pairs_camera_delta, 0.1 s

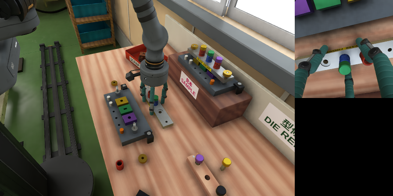R 23 25 772, 0 71 70, -80 -43 42, 76. Base. Camera 580, 1 -71 -70

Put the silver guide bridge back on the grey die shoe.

position x=+0 y=+1 z=+1 rotation rx=+0.0 ry=+0.0 rz=-0.1 grip=-26 | base forward=+0 left=+0 turn_left=+0.0
